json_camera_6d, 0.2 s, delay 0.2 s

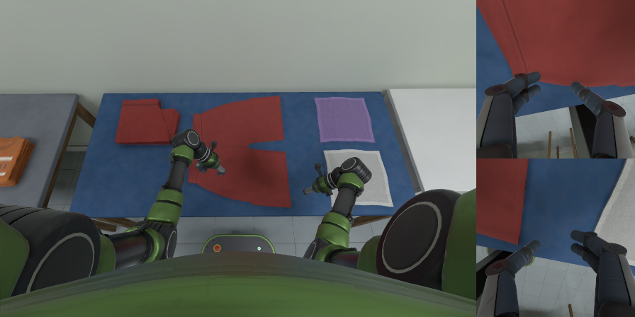R 326 129 965, 0 28 96, 94 -33 9, 47, tips 0 -33 146, 12 31 147, -12 31 147. L -113 53 976, 0 40 91, 94 31 -14, 46, tips 0 32 145, 12 -31 147, -12 -31 147. Base. Head 0 66. Camera 1814, 0 -40 -91
{"right": {"position": [0.326, 0.129, 0.965], "rotation": [-0.342, -0.902, 0.262, 0.940, -0.330, 0.093], "gripper": 0.047, "thumb": [0.000, -0.033, 0.146], "index": [0.012, 0.031, 0.147], "middle": [-0.012, 0.031, 0.147]}, "left": {"position": [-0.113, 0.053, 0.976], "rotation": [0.341, -0.859, 0.381, 0.940, 0.312, -0.137], "gripper": 0.046, "thumb": [0.000, 0.032, 0.145], "index": [0.012, -0.031, 0.147], "middle": [-0.012, -0.031, 0.147]}, "base": [0.000, 0.000, 0.000], "head": [0.001, 1.153]}

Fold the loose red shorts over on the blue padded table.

{"right": {"position": [0.300, 0.134, 0.956], "rotation": [-0.017, -0.957, 0.290, 1.000, -0.019, -0.004], "gripper": 0.048, "thumb": [0.000, -0.033, 0.146], "index": [0.012, 0.032, 0.147], "middle": [-0.012, 0.032, 0.147]}, "left": {"position": [-0.140, 0.047, 0.974], "rotation": [0.014, -0.913, 0.407, 1.000, 0.013, -0.005], "gripper": 0.047, "thumb": [0.000, 0.033, 0.145], "index": [0.012, -0.031, 0.147], "middle": [-0.012, -0.031, 0.147]}, "base": [0.000, 0.000, 0.000], "head": [-0.001, 1.154]}
